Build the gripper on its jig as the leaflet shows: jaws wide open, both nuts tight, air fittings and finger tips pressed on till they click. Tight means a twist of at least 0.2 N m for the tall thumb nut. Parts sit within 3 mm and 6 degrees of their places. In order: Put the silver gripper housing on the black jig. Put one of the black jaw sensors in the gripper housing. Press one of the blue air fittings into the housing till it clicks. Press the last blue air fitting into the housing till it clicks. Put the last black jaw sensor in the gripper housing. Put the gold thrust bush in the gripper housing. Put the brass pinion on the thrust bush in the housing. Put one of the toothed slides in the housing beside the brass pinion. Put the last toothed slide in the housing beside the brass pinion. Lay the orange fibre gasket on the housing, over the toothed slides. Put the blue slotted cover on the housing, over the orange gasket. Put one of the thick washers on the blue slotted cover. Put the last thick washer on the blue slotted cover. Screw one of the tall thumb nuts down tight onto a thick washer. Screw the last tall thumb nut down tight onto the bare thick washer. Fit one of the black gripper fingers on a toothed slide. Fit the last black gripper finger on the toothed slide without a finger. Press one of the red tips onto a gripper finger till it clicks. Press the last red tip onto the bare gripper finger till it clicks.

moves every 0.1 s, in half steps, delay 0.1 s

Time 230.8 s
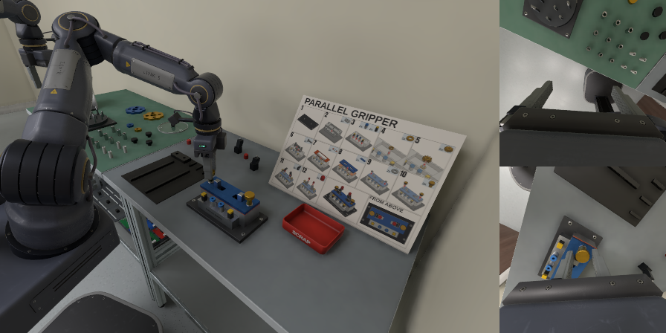C532 R477600399501600501511499599032e404519416 L329568478500600500593500464110e298488409

R498500499500464500500
R497502497500420500500
R497500497500392500500
R500500498500384500500
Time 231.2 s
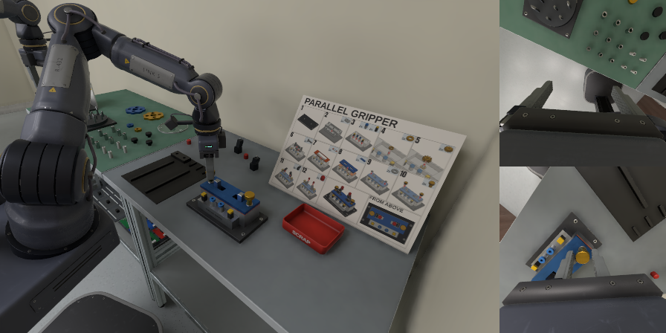C532 R477600399500600500474500597032e405515413 L329568478500600500593500464110e298488409

R500498500500380500500e517454461
R501498498500382500500
R500498498500382500500
R500500498500382500500
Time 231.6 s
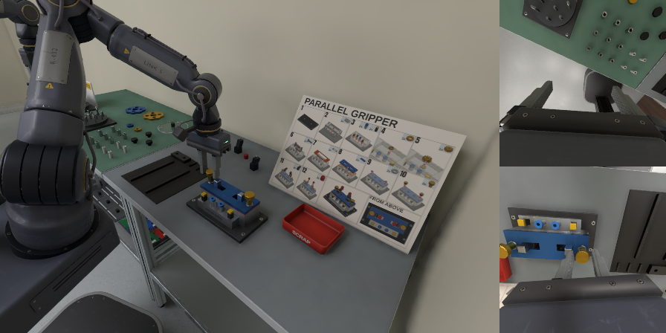C532 R477600399500600500409500542032e408505404 L329568478500600500593500464110e298488409

R500500498500386500500
R500498498502384500500
R500498498502382500500
R500498498500386500500
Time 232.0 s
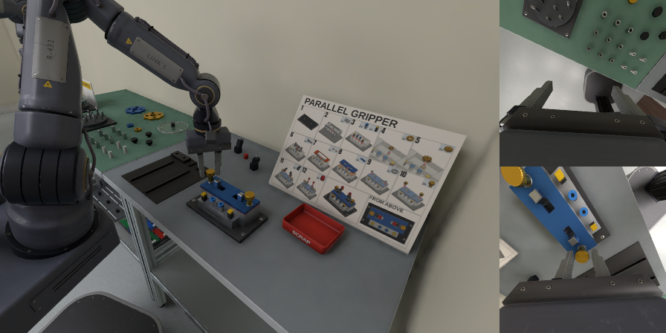C532 R477600399500600501408500460032e414495392 L329568478500600500593500464110e298488409

R500498498500384500500
R500500498500386500500
R500500498500384500500
R500498498500382500500e535486450
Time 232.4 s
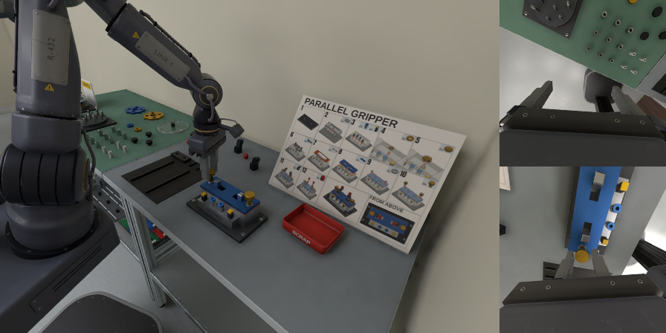C532 R476600399500600500470500405032e422489379 L329568477500600500593500464110e298488409

R500498498502384500500
R500498498500384500500
R500498498500386500500
R500498498500384500500
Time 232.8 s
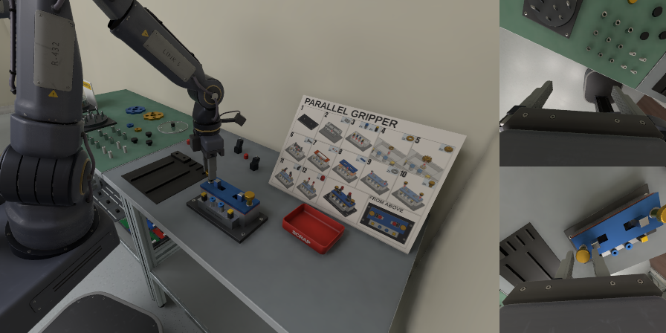C532 R477600399500600500552500415032e430486368 L329568477500600500593500464110e298488409

R500500498500384500500
R500500498500384500500e521502474
R500498498502386500500
R500498498502386500500
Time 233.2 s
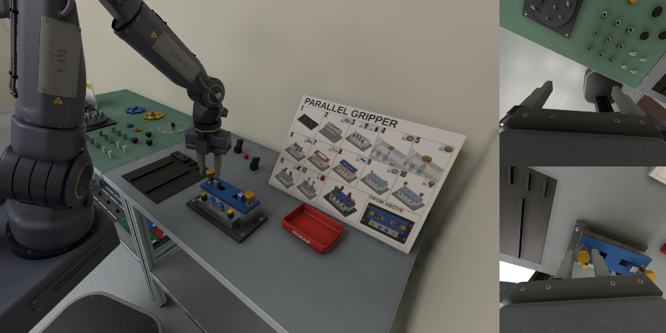C532 R477600399500600500599500483032e437486361 L329568477500600500593500464110e298488409

R500498498500384500500
R500500498500382498500
R500500498500382500500
R498498499500386500500
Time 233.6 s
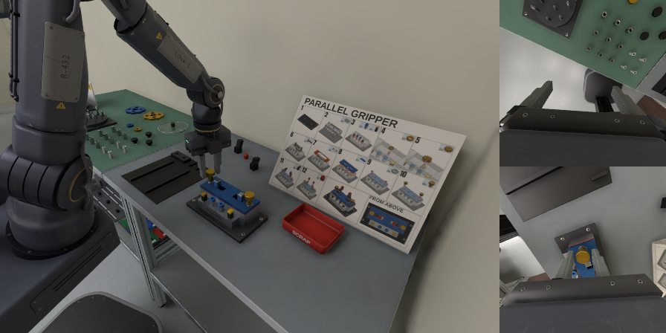C532 R477600399500600500578500563032e440487356 L329568477500600500593500464110e298488409

R500498498500384500500e507500494
R500500498500384500500
R500500498500384500500
R498498499502384500467
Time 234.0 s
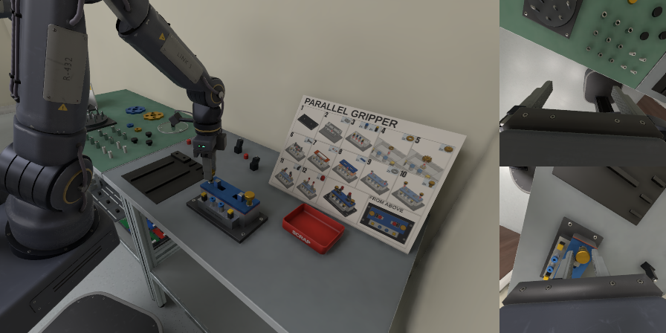C532 R477600399500600500503500600032e442487354 L329568477500600500593500464110e298488409

R498498499502418500500
R500498498500464500500
hold
hold
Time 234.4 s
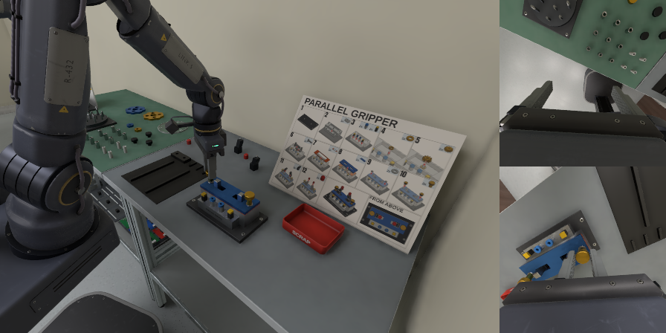C532 R477600399500600500457500590025e444488352 L329568477500600500593500464110e298488409

hold
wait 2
R500500498500548500500
R500500498500594500500
R500500498500612500500
